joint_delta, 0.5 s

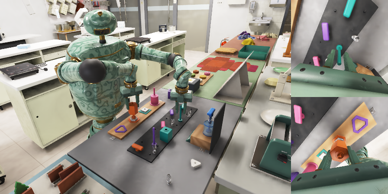R joints 118 19 -107 131 119 -85 -16, 325 -50 106, -1 0 -100, -52 -86 0, 47. L joints 91 20 -82 83 117 -113 27, 553 85 73, 0 0 -100, 95 31 0, 28. Torso joints 249. Base. Camera 917 -719 616, -53 71 -46, 82 58 -5

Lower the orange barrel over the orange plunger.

R443490462491414516513492 L496500500501493505498500 B500500500
